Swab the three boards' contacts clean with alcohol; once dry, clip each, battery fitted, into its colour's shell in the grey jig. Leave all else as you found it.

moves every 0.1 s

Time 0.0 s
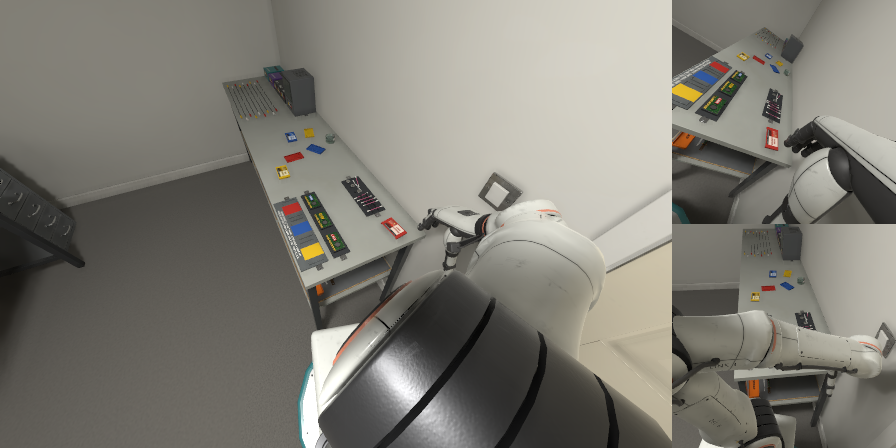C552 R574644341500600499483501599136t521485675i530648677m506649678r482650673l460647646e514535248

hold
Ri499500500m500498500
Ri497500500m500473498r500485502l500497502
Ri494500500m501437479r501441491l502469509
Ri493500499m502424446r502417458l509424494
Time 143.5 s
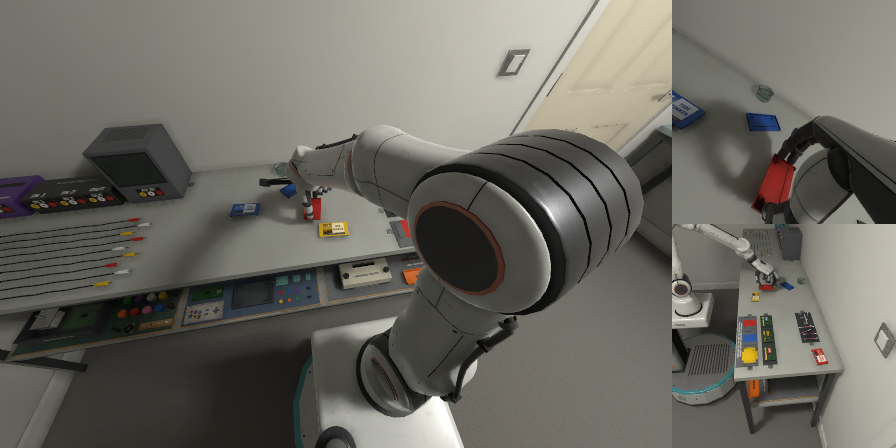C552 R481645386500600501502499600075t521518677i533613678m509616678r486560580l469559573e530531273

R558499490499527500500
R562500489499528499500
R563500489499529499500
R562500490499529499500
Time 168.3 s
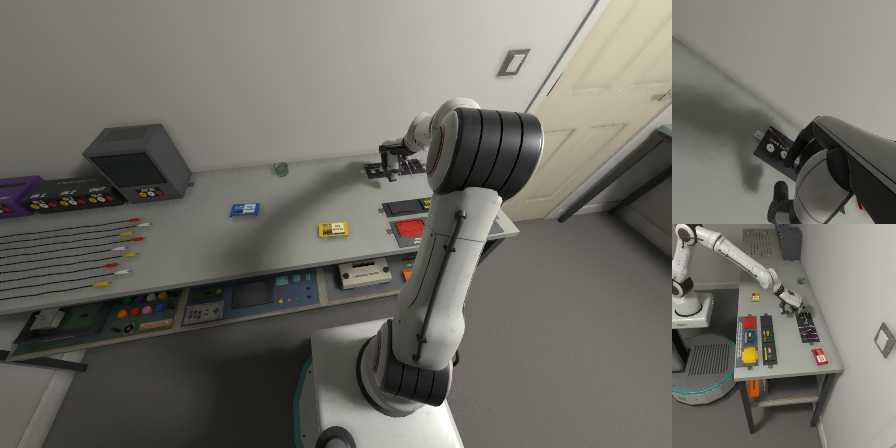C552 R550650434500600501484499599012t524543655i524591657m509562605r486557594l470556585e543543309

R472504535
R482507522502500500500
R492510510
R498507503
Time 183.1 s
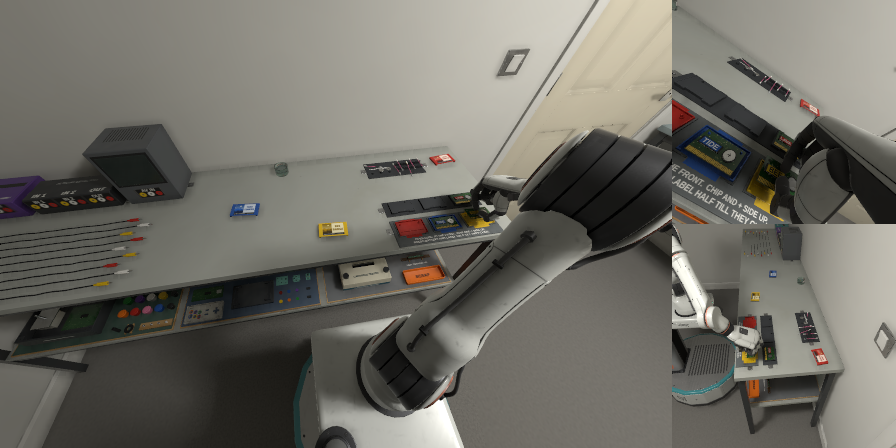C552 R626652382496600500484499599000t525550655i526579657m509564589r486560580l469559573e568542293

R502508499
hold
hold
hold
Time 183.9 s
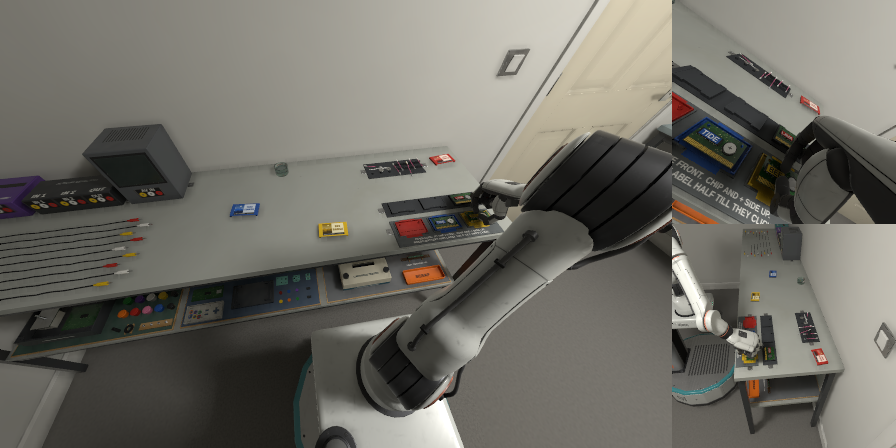C552 R627656382497600502485498599000t525550655i526579657m509564589r486560580l469559573e568542293

R499503499
R499503499
R500502500
R500502500
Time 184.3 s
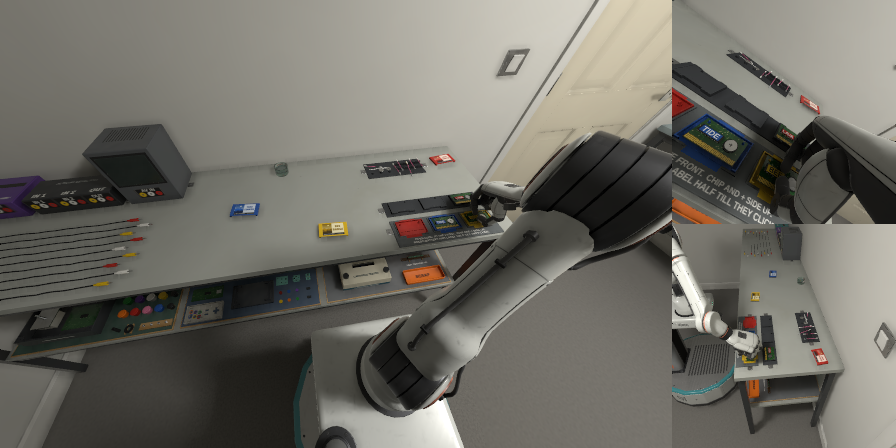C552 R627658382498600503485497599000t525550655i526579657m509564589r486560580l469559573e569543293

hold
R499500499
hold
hold
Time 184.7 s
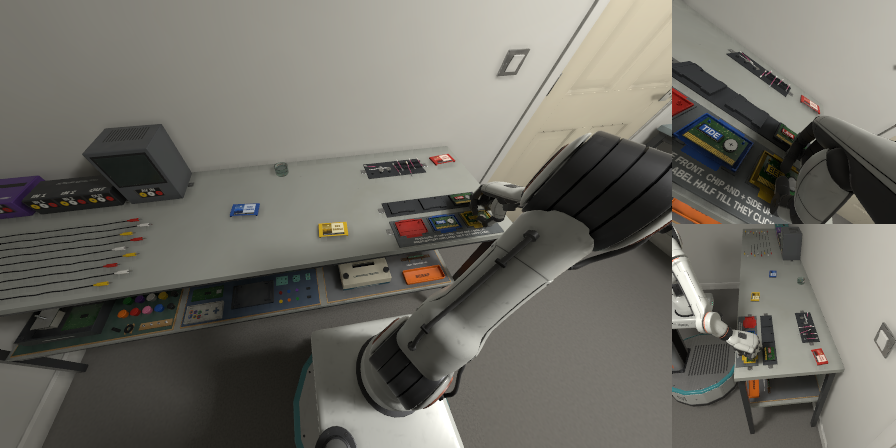C552 R627658382498600503485497599000t525550655i526579657m509564589r486560580l469559573e569543293

Rt500503498i500497498
R499497500t500499500i500499500
R498491500i500501500
R496483503499502501500t500498500i500502500
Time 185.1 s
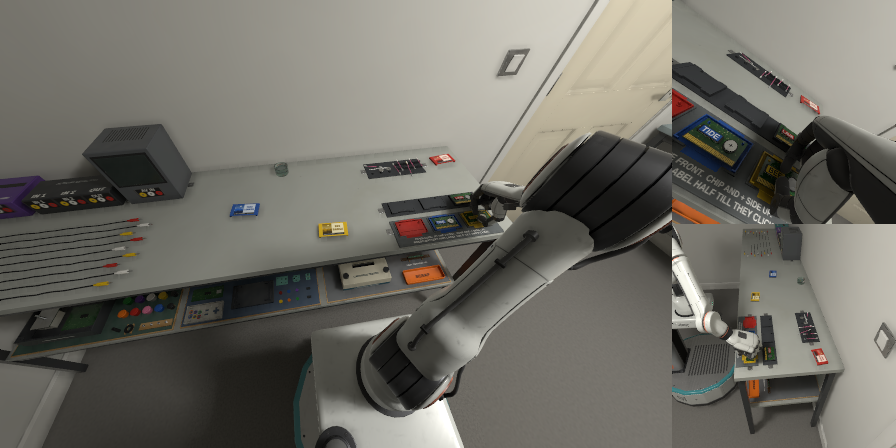C552 R627657382497600503485497599001t524550655i526579657m509564589r486560580l469559573e568542293

R485478513496508502500t500497500i500504500m500500501r500500501l500500501
R474478522493514502500t500493500i499510500m500499507r500497504l500500504
R469484526490517502500i498510500m500499508r500498508l500499505
R470490526489517502500t500497500m499500508l501497507
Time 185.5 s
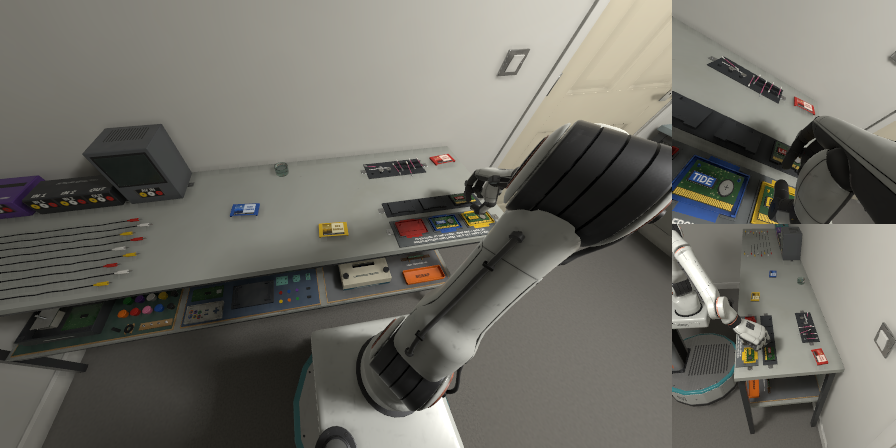C552 R620649388494600496500504600009t524544655i526587657m509563593r486558583l469559575e561539293

R471492527489517502500m499500508r500500504l500498504
R470493528491517500500i500500499m500499507r500500503
R469494528492517499500m500500503r500500503l500500502
R468495527493518498500m500500502r500500503l501500502
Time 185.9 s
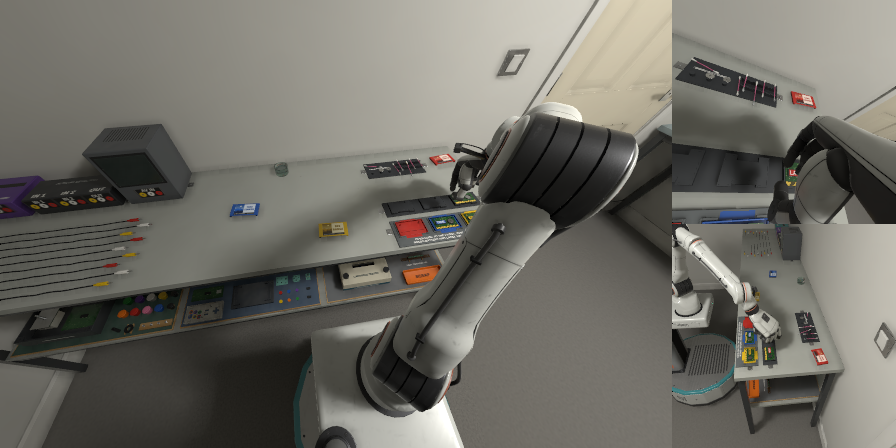C552 R605646400490598481527521594012t524543655i525591657m509562603r486557590l469557581e555540299

R466497528495519496500m500499502r500500503l501500502
R464500528498519495500m500499502r500500503l501500502
R462501529500519494500
R462501529502520493500m500500501l500499501
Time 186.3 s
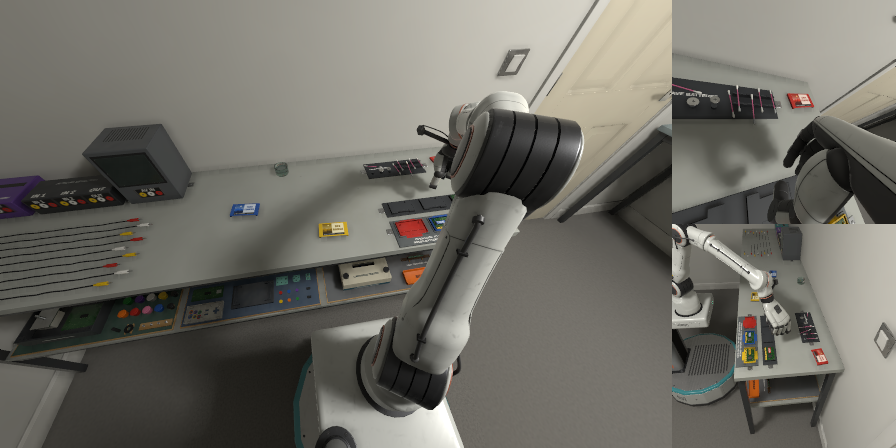C552 R591646413490597480554522581012t524543655i525591656m509562605r486557593l470557583e549541305

R463502529504520492500l500499501
R462503529505521492500
R459504531506523493500
R456505533507524493500
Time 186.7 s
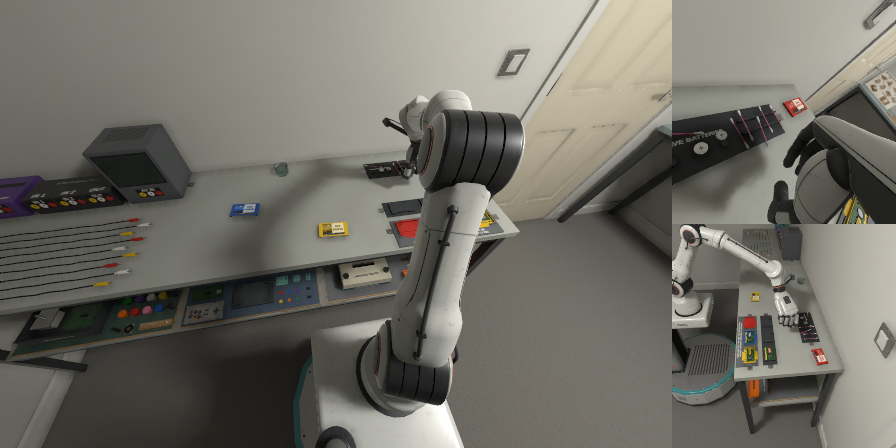C552 R574647427496599489579510560012t524543655i525591656m509561605r486557594l469556584e540545313

R454505535507525493500
R453505537507526494500
R459507533505524496500
R467510526503519498500
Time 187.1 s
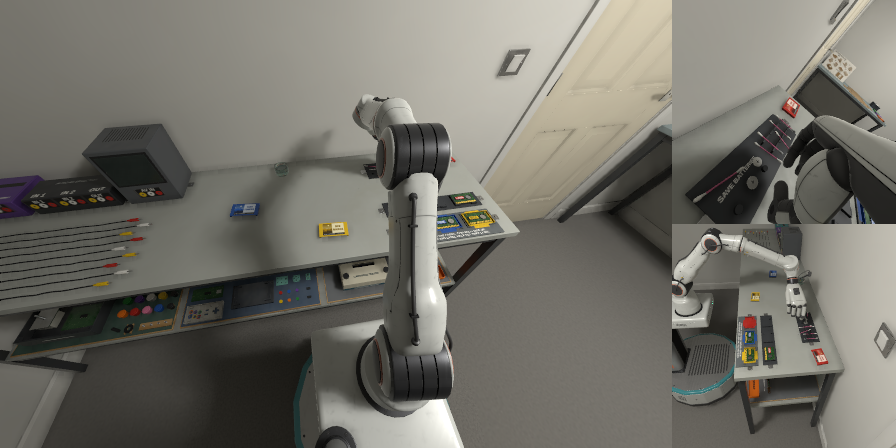C552 R555649443503600499596497527012t524543655i525591656m509561605r486557594l469556584e530558329

R481512515501511499500
R492511506500505500500
R498506501
hold
